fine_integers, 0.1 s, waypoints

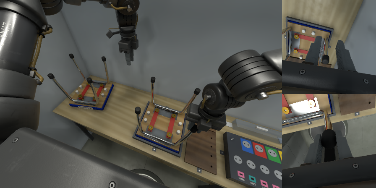R 373 -119 315, 0 0 -100, -6 -100 0, 26. L 601 250 410, 0 -1 -100, 100 -2 0, 29. Base. Camera 123 25 753, 61 21 -76, 32 -95 0
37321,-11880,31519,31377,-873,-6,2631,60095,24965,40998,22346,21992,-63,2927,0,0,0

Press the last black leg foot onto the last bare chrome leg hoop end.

37321,-11880,28919,31345,-864,31,48,60108,24922,40984,22344,21991,112,2927,-1,0,0
